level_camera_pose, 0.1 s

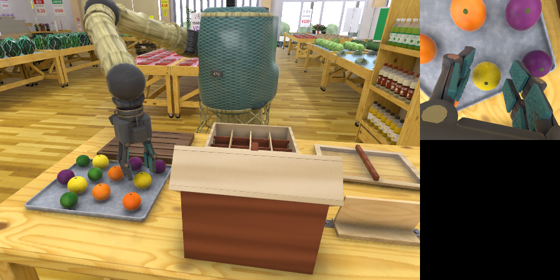R -194 364 607, 1 100 0, 81 -1 59, 52. Base. Camera 423, 0 42 91, 100 0 0
R452591402501600500581499559052 B500500500

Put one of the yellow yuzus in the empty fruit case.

R451592402
